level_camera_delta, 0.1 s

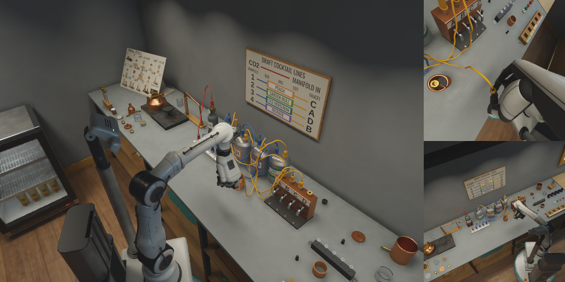R -2 1018 997, -35 88 31, 53 46 -71, 2, tips 23 50 154, 27 84 157, 9 64 88, -14 61 79, -31 60 72. Base. Camera 2029, -4 61 79, 100 6 0

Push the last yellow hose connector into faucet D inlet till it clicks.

R534485485510489487498t506524488i503475485m500500501r499500500l501500500
